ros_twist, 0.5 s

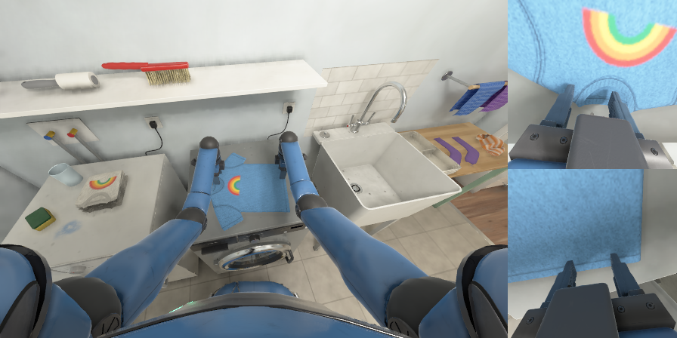R 667 -149 32, 0 0 -100, 100 -1 0, 58. L 634 187 31, 0 0 -100, -100 1 0, 58. Base. Camera 107 0 740, 63 0 -77, 0 -100 0

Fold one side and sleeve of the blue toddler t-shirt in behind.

right_twist: {linear: {x: 0.031, y: -0.002, z: -0.019}, angular: {x: 0.00, y: 0.00, z: 0.00}}
right_gripper: {position: 0.058}
left_twist: {linear: {x: 0.091, y: -0.006, z: -0.016}, angular: {x: 0.00, y: 0.00, z: 0.00}}
left_gripper: {position: 0.058}
cmd_vel: {linear: {x: 0.000, y: 0.000}, angular: {z: 0.000}}
